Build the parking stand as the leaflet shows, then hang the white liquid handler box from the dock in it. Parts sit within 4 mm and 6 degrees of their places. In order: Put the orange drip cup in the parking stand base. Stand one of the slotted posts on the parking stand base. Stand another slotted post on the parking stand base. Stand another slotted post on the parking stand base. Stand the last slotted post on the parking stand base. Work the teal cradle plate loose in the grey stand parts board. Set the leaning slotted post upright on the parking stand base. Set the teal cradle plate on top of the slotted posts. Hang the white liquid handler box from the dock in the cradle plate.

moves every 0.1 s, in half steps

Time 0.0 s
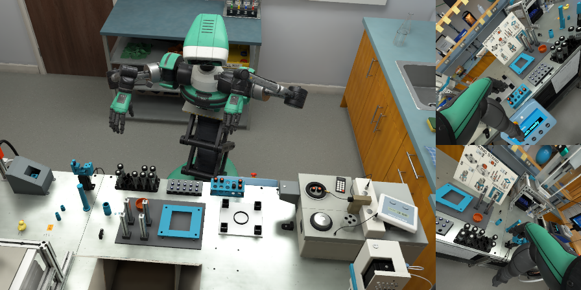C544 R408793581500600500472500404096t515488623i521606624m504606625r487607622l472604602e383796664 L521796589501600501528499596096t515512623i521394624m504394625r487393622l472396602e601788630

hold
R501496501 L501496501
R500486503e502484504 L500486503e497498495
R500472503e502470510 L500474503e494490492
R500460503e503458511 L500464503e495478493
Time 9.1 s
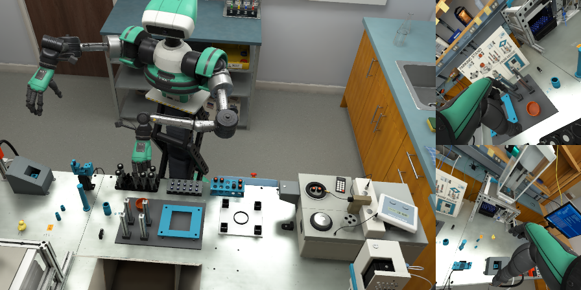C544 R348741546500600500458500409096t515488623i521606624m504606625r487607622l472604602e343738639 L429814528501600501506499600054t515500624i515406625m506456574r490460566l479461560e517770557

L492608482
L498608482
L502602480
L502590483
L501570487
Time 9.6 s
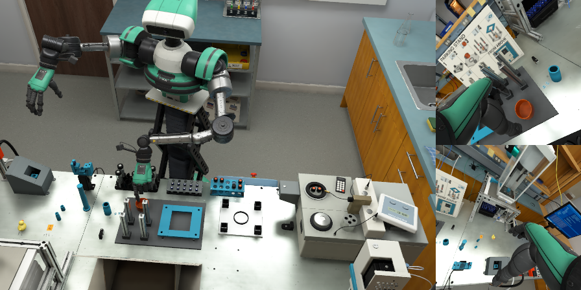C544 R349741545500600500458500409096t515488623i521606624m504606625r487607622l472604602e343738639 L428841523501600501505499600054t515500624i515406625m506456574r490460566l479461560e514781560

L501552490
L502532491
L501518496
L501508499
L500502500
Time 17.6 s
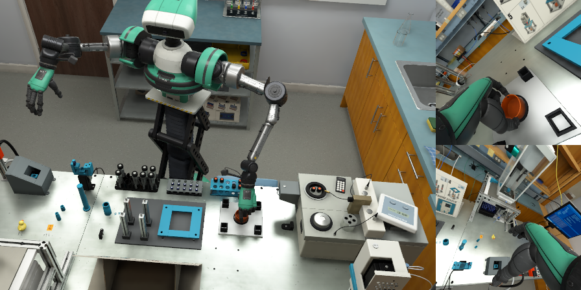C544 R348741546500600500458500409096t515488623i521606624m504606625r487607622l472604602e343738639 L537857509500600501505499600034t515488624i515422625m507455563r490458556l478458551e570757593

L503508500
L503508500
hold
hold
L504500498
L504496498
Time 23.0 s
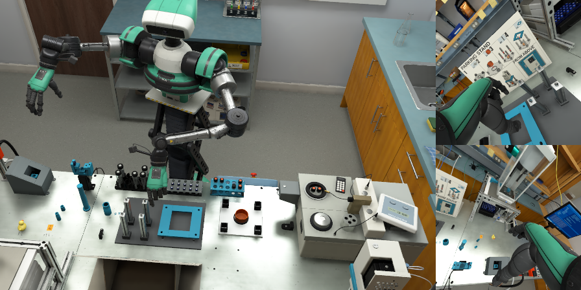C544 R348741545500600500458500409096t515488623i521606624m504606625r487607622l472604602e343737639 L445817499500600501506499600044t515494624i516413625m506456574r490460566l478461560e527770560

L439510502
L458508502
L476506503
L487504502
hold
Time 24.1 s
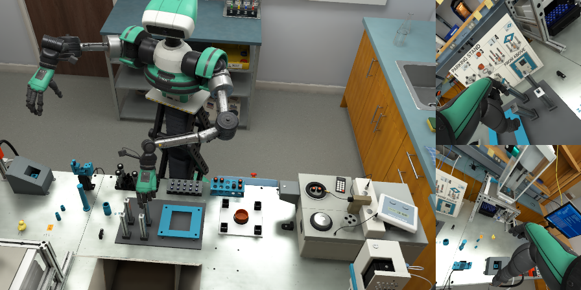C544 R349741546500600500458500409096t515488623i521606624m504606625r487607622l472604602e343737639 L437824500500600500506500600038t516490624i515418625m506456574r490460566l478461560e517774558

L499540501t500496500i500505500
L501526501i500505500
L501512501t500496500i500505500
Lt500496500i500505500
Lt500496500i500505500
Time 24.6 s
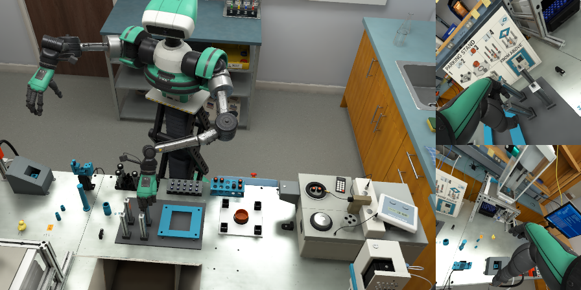C544 R348741546500600500458500409096t515488623i521606624m504606625r487607622l472604602e343737639 L437831500501600500507500600028t515484624i515426625m507456574r490460566l478461560e517776559

Lt500496500i500505500
Lt500496500i500505500
L500500500t500496500i500505500
Lt500496500i500505500
Lt500496500i500505500
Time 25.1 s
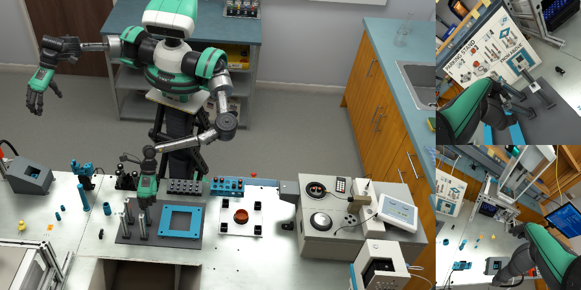C544 R348741545500600500458500409096t515488623i521606624m504606625r487607622l472604602e343737639 L437831500501600500507500600018t515478624i515434626m507456574r490460566l479461560e517776559

Lt499495500i500505500
Lt499495500i500505500
Lt500495500i501506500
Lt500495500i501506500
Lt500499499i500502499
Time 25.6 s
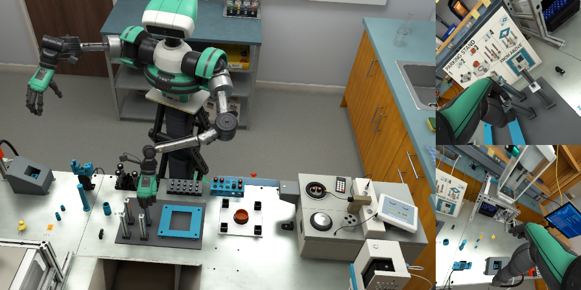C544 R348741546500600500458500409096t515488623i521606624m504606625r487607622l472604602e343737639 L437831500501600500507500600009t515472625i516440626m507456574r490460566l478461560e517776559

Lt501492498i501508497m500500499r500500499l500500499
Lt501485495i502514494m500500497r500500497l501500497
Lt502480494i503518493
L500496500m500500497r500500497l501499497
L500482500m500500497r500500497
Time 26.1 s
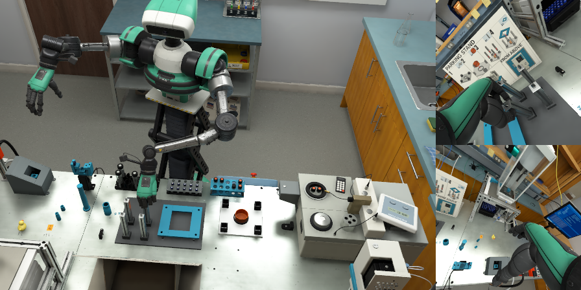C544 R348741545500600500458500409096t515488623i521606624m504606625r487607622l472604602e343737639 L437830500501600500507500600007t515471624i516442625m507456571r491460562l479460556e517776559

L500464500m500500497l500500498
L504442501m500500497r500500497l500500498
L516428500
L548436497m500500497r500499497l500499498
L579454495501500501500
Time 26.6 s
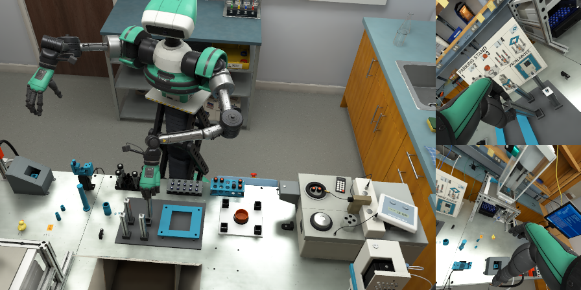C544 R348741545500600500458500409096t515488623i521606624m504606625r487607622l472604602e343737639 L443816499501600499507501600007t515471624i516442625m507456566r491459558l479459553e522771559

L602476494m500500497r499499498l500499498e585480522
L610492494e588480530
L610500494m500499498r499499499e583486536
L609500492e579482541
L609502492
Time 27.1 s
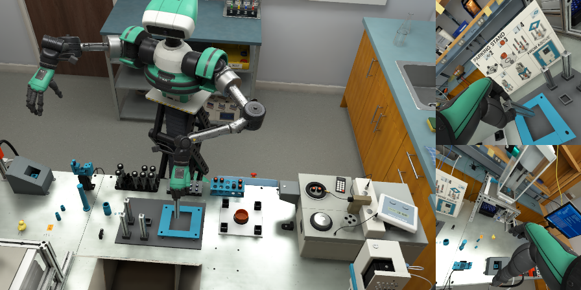C544 R349741545500600500458500409096t515488623i521606624m504606625r487607622l472604602e343738639 L472814497500600500507500600008t515471624i516442625m507455563r490458556l478459552e545766567

L610498494
L609498495
L610500494r500498499
L610500494
L610498494500498500500
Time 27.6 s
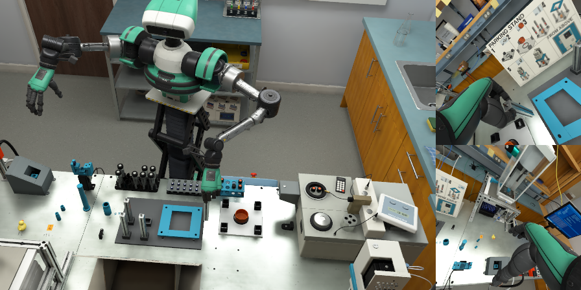C544 R349741545500600500458500409096t515488623i521606624m504606625r487607622l472604602e343738639 L502814496500600500507500600008t515471624i516442625m507455563r490457556l478459551e561760581

L610500494
L610500494
L607500494
L607498494
L609500495
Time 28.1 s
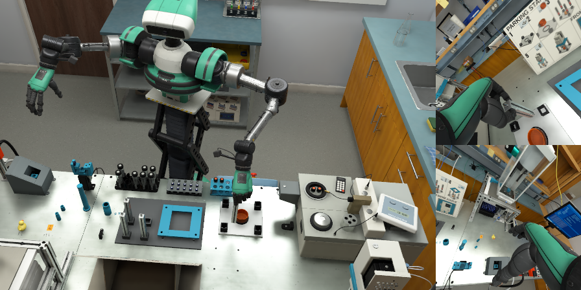C544 R349741546500600500458500409096t515488623i521606624m504606625r487607622l472604602e343738639 L528814494500600500506500600008t515471624i516442625m507455563r490457556l478459551e570754593

L604500494
L593500495
L579500495
L556508497
L540514498
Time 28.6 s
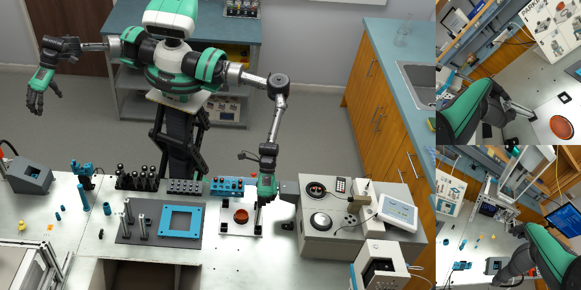C544 R349741546500600499458500409096t515488623i521606624m504606625r487607622l472604602e343738639 L552816492500600500506500600008t515471624i516442625m507454563r490457556l478459551e572751598

L523518499
L510518501
L503512500
L500508500
hold
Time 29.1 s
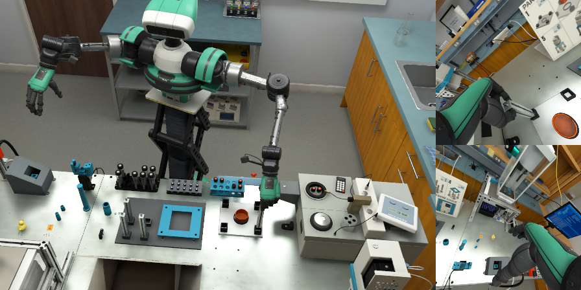C544 R349741545500600500458500409096t515488623i521606624m504606625r487607622l472604602e343738639 L554820492500600500506500600008t515471624i516442625m507455563r490457556l478459551e572752597

hold
hold
hold
hold
L500496500
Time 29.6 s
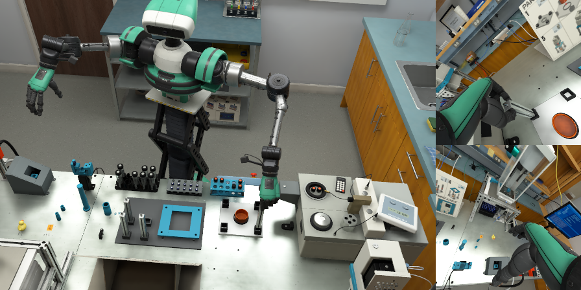C544 R349741545500600500458500409096t515488623i521606624m504606625r487607622l472604602e343738639 L554820492500600500506500600008t515471624i516442625m507454563r490457556l478459551e572752597

hold
hold
hold
L500500500500498500500
L499502499501496499500
L497508500
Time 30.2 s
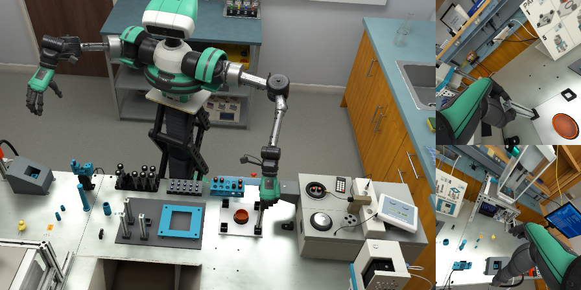C544 R349741546500600500458500409096t515488623i521606624m504606625r487607622l472604602e343738639 L554820492500600500504500600008t515471624i516442625m507454563r490457556l478459551e572752597

L497512500500498500500
L499516499
L500518500
L500526500
L500532500
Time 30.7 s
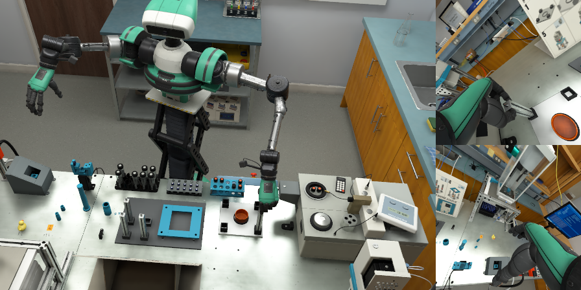C544 R349741546500600500458500409096t515488623i521606624m504606625r487607622l472604602e343738639 L553826492500600500504500600008t515471624i516442625m507455563r490457556l478459551e571753596

L500528500
L501518501
hold
hold
hold
L499496501t501491498i501509497
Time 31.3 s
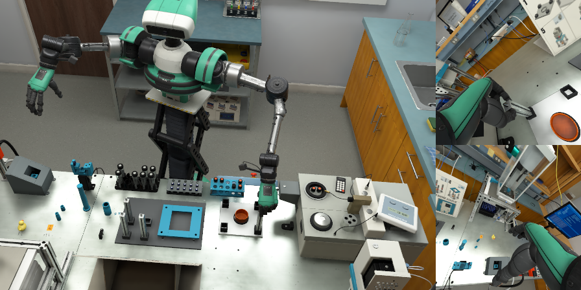C544 R349741546500600500458500409096t515488623i521606624m504606625r487607622l472604602e343738639 L554829492500600500504500600008t515471624i516442625m507455563r490457556l478459551e571754595

L499492501t500499500i500501500
L500480500t500501500i500499500
L500464500t500501500i500498500
L496440499t500502500i500498500
L484426500t500502500i499498500
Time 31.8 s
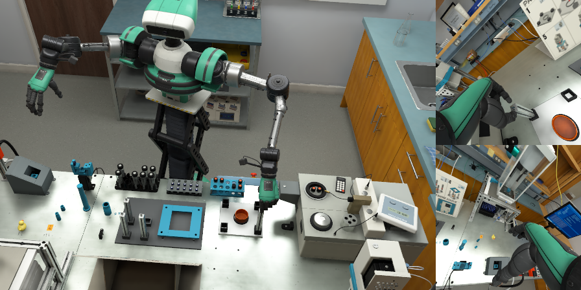C544 R349741545500600500458500409096t515488623i521606624m504606625r487607622l472604602e343738639 L553819491500600500504500600012t514474624i516439626m507455563r490457556l478459551e572752596

L449442497t500508500i499490500m500502503r500502504l500501502
L414466491t501512500i500484500m500501504l501503503
L396486488i500486500m500501507r500502507l501502505
L392496487t500504500m499500506r500500504
L390502488m499500506r500500504
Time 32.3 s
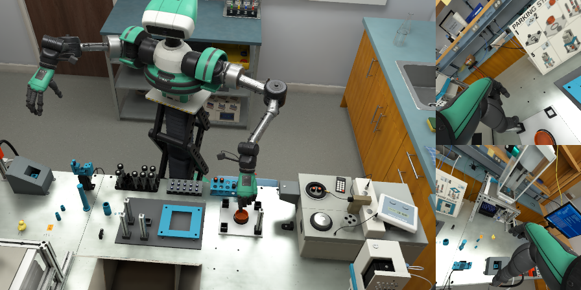C544 R348741545500600500458500409096t515488623i521606624m504606625r487607622l472604602e343738639 L529813489501600500504500600031t515485624i515422626m506456571r490459563l479461557e569755591

L389502490500502500500l500500502e469524451
L390500491m500500502r500500502e465520452
L390498491r500500502l500500502
L390502491
L390500488500502500500r500501501
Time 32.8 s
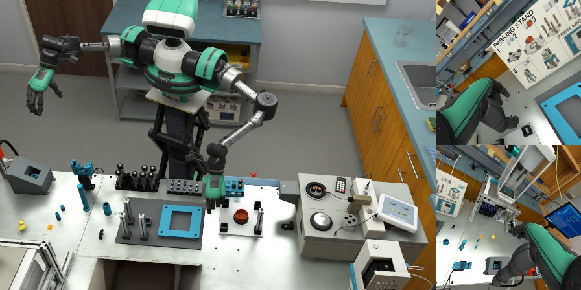C544 R349741546500600500458500409096t515488623i521606624m504606625r487607622l472604602e343737639 L500813487501600500504500600031t515485624i515422626m506456574r490459566l478461559e558762577

L390502488
L392502489
L392500489e431514454
L390500491499502501500e427508456
L390500491
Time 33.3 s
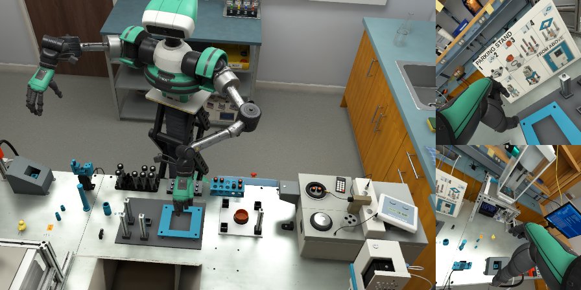C544 R349741545500600500458500409096t515488623i521606624m504606625r487607622l472604602e343737639 L470814484500600500506500600031t515485624i515422626m506456574r490460566l478461559e540766564

L392502492
L392504492
L394508496500500500500
L405510501
L422512503
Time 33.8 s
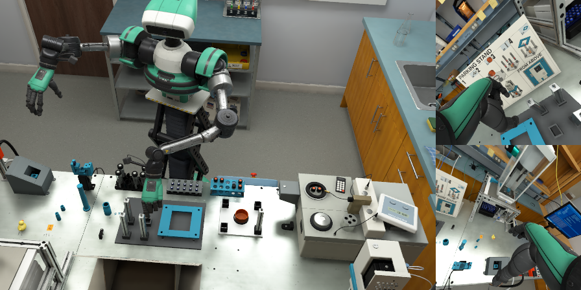C544 R348741545500600500458500409096t515488623i521606624m504606625r487607622l472604602e343738639 L443815482500600501506499600030t515485624i515422626m506456574r490460566l478461559e516769557

L444512503
L460508502e466494496
L476504503e480494498
L486500501
hold
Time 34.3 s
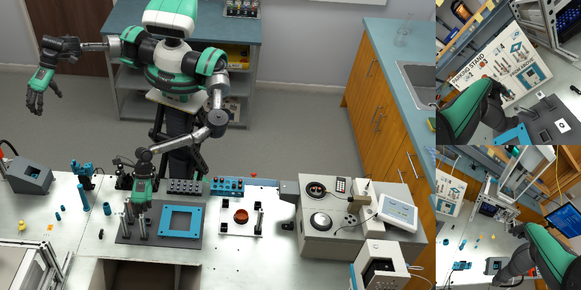C544 R349741545500600500458500409096t515488623i521606624m504606625r487607622l472604602e343737639 L435817483500600501506499600030t515485624i515422626m506456574r490460566l478461559e507769556

hold
hold
L500514500t500497500i500503500
L503532500t500495500i500505500
L503548500t500495500i500505500
L504554498t500495500i500506500
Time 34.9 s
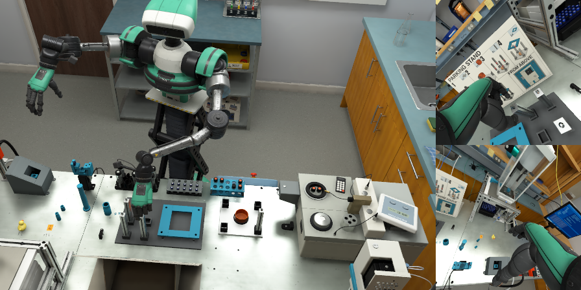C544 R348741546500600500458500409096t515488623i521606624m504606625r487607622l472604602e343737639 L435823483500600501506499600024t515481624i515426626m506456574r490460566l478461559e507772557

L503546497t500496500i500506500
L503532500t500496500i500506500
L503514500497500500500t500496500i500506500
Lt500496500i500506500
L500500500t500495500i500506500
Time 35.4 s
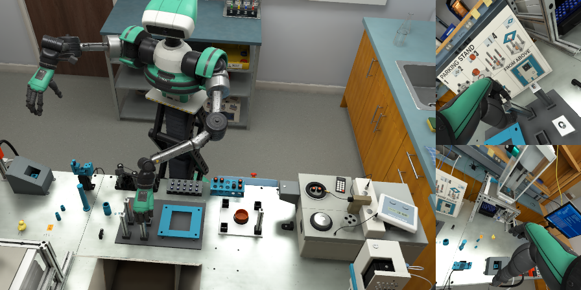C544 R348741545500600500458500409096t515488623i521606624m504606625r487607622l472604602e343737639 L435831482500600500506500600014t515474625i515435626m506456574r490460566l478461559e507775558

Lt500495500i500506500
Lt500495500i501506500
Lt500499499i500503499
Lt500492498i501508497m500500499r500500499l500500499
Lt501485495i502514494m500500497r500500497l501500497
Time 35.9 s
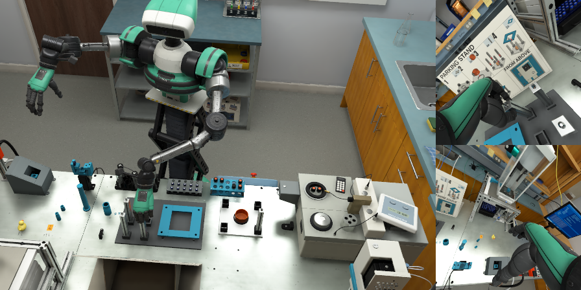C544 R348741545500600500458500409096t515488623i521606624m504606625r487607622l472604602e343737639 L435831482500600500506500600008t515472624i516440626m506456574r490460566l478461559e506775558

L501496501t502480494i503518493
L501482501m500500497r500500497l501499497
L500466500m500500497r500500497
L503444503m500500497r500500497l500500498
L513430506m500500497r500500497l500500498
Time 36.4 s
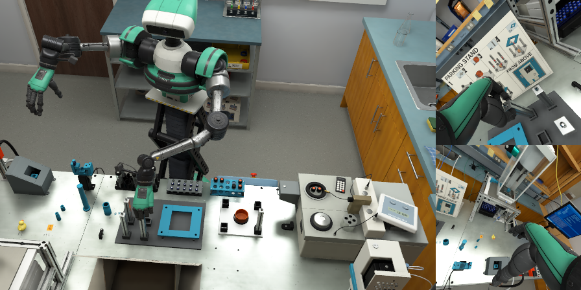C544 R348741545500600500458500409096t515488623i521606624m504606625r487607622l472604602e343737639 L436824482500600500506500600007t515470624i516441625m506456569r490460561l479460555e508773557

L543434514e554472497
L572452524m500500497r500499497l500499498
L594474530
L603492535m500500497l500499498
L604498536503500500500m500500497r500499499
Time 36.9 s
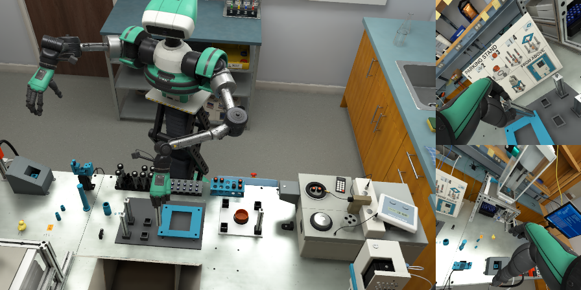C544 R349741545500600500458500409096t515488623i521606624m504606625r487607622l472604602e343738639 L455813489500600499506501600007t515470624i516441625m506456565r490459557l478459552e529769560

L604500536
L603500535
L603500535m500499500r499499499l500499500
L604500536
L604500536
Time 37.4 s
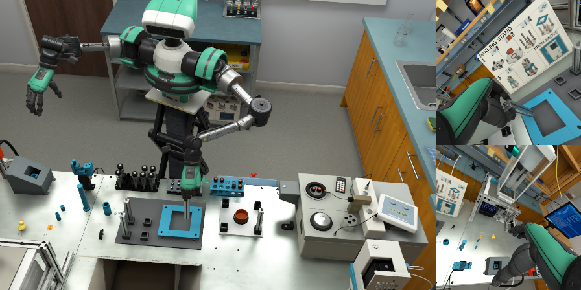C544 R348741545500600500458500409096t515488623i521606624m504606625r487607622l472604602e343738639 L482813498500600499506501600007t515470624i516441625m506455563r490458556l478458551e554764574

L604500536
L603500535
L603498535
L603498535
L603498535
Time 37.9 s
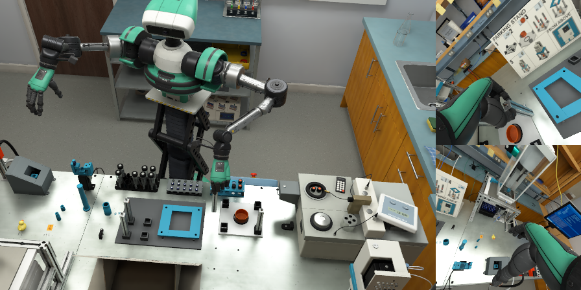C544 R349741545500600500458500409096t515488623i521606624m504606625r487607622l472604602e343738639 L507813507500600500506500600007t515470624i516441625m506455563r490458556l478458551e570753594

L603498535e533460580
L603500535e526464579
L603498535e519466575
L600498535
L597498533
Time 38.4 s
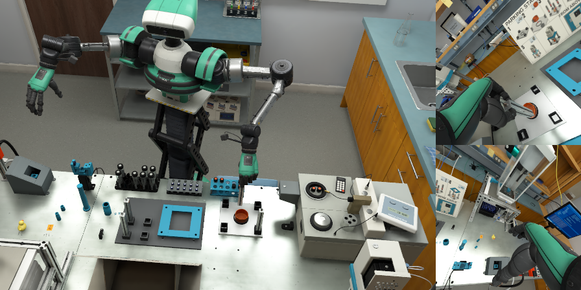C544 R349741546500600499458500409096t515488623i521606624m504606625r487607622l472604602e343737639 L537813517500600500506500600007t515470624i516441625m506455563r490458556l478458551e577743615

L585500530
L571502526
L553508518
L538516512
L520518507
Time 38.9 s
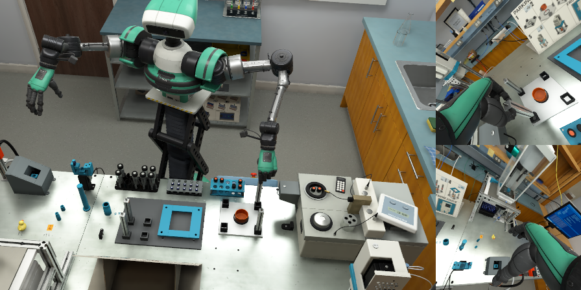C544 R349741546500600500458500409096t515488623i521606624m504606625r487607622l472604602e343737639 L555815523500600500506500600007t515470624i516441625m506455563r490458556l478458551e577739624

L510518504
L504512501
L500508500
hold
hold
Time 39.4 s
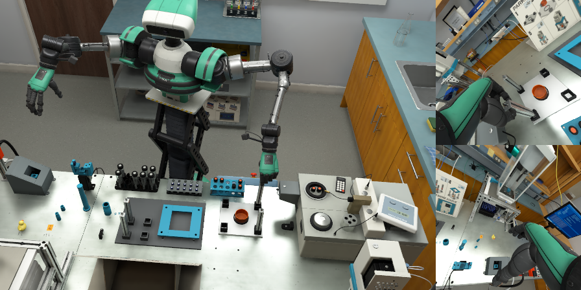C544 R349741545500600500458500409096t515488623i521606624m504606625r487607622l472604602e343737639 L556818523500600500506500600007t515470624i516441625m506455563r490458556l478458551e577739624

Lt503481494i503517494r500499500
hold
hold
L499502501500498500500
L497506503
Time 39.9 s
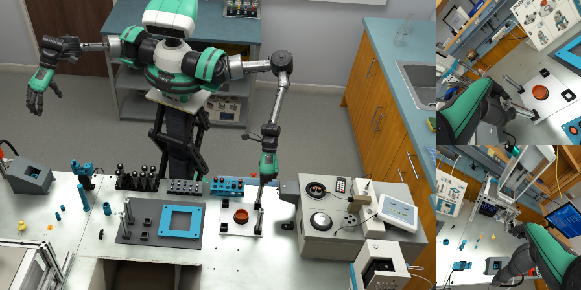C544 R349741545500600500458500409096t515488623i521606624m504606625r487607622l472604602e343737639 L556818523500600500506500600007t515470624i516440625m506455563r490457556l478458551e577739624

L496512504501498499500
L497514503500498497500
L499516501
L500520500
L500528500
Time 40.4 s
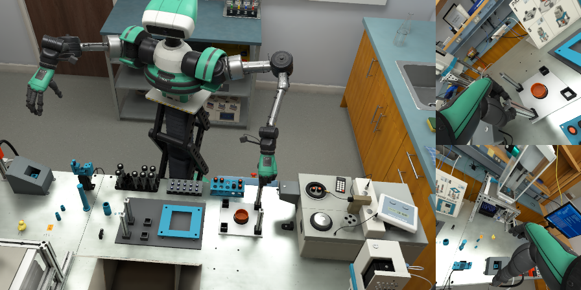C544 R349741546500600500458500409096t515488623i521606624m504606625r487607622l472604602e343737639 L555823524501600500504500600007t515469624i516440625m506455563r490457556l478458551e577739623

L500534503
L501536501
L503530503
L503524503
Lt500483495i503519493
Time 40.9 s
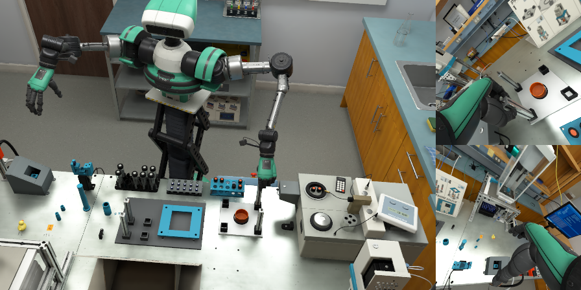C544 R348741546500600499458500409096t515488623i521606624m504606625r487607622l472604602e343737639 L555826523501600499504501600007t517469624i516440625m506454562r490457556l478458551e577740621

hold
hold
L503520503t500487496i502514495
L503514505t500495499i501505499
L503502505t500501500i500499500
L502482504t500501500i500499500e501500511
